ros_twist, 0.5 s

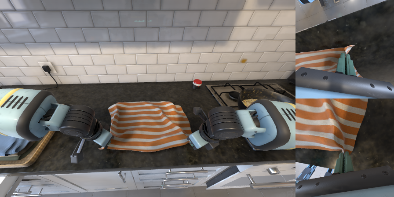R 364 -199 955, 20 6 -98, 45 -89 3, 3. L 369 178 957, 20 -8 -98, 46 89 2, 2. Base. Head 0 42. Camera 143 0 1410, 74 0 -67, 0 -100 0

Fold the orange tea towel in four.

right_twist: {linear: {x: -0.048, y: -0.001, z: -0.027}, angular: {x: 0.01, y: 0.05, z: 0.00}}
right_gripper: {position: 0.000}
left_twist: {linear: {x: -0.047, y: 0.000, z: -0.028}, angular: {x: 0.00, y: 0.05, z: 0.00}}
left_gripper: {position: 0.000}
cmd_vel: {linear: {x: 0.000, y: 0.000}, angular: {z: 0.000}}
head: {pan: 0.00, tilt: 0.00}
